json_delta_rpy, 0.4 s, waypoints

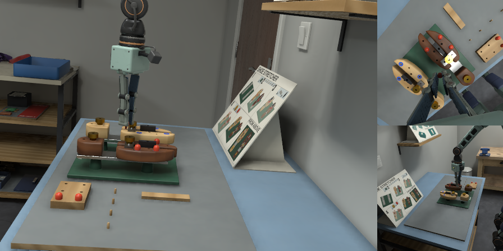R 492 84 949, 0 -1 -100, -47 -88 1, 13. Base. Camera 546 -1031 1229, 9 96 -25, 99 -7 10

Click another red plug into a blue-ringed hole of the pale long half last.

{"arm": {"position": {"x": 32.5, "y": 59.5, "z": -9.4}, "rotation": {"roll": 0.3, "pitch": -0.2, "yaw": 3.1}, "grip": 0.00}, "base": {"forward": 0.0, "left": -0.1, "turn_left": 0.0}}
